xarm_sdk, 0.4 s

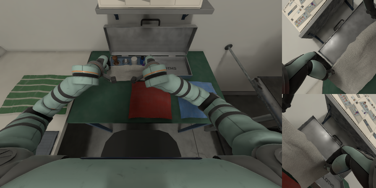R 485 -34 170, 39 0 -92, 92 0 39, 0, tips 12 37 102, 14 48 104, 4 48 104. L 485 168 171, 39 0 -92, -92 1 -39, 0, tips 14 -37 103, 14 -47 105, 3 -46 104. Base. Head 0 54. Camera 132 1 541, 47 0 -88, 0 -100 0
right.set_servo_cartesian([485.2, -34.2, 170.4, 156.9, -0.2, 89.9])
right.set_gripper_position(0)
right.move_thumb(11.9, 36.8, 102.4)
right.move_index(13.8, 48.2, 104.3)
right.move_middle(3.8, 48.5, 104.4)
left.set_servo_cartesian([485.2, 167.5, 170.5, -157.1, 0.1, -90.3])
left.set_gripper_position(0)
left.move_thumb(13.9, -36.8, 102.7)
left.move_index(13.8, -47.3, 104.6)
left.move_middle(3.2, -46.1, 104.4)
base.move(0.0, 0.0, 0.0)
head.move(0.1, 54.4)

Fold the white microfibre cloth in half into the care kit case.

right.set_servo_cartesian([485.3, -36.2, 170.3, 156.9, -0.1, 89.9])
right.move_thumb(15.9, 56.2, 92.7)
right.move_index(16.2, 32.9, 97.6)
right.move_middle(4.1, 42.2, 101.2)
left.set_servo_cartesian([485.2, 166.0, 170.7, -157.1, 0.1, -90.3])
left.move_thumb(15.6, -57.1, 92.3)
left.move_index(16.8, -31.4, 97.4)
left.move_middle(4.0, -39.7, 101.0)
base.move(0.1, -97.1, 0.0)
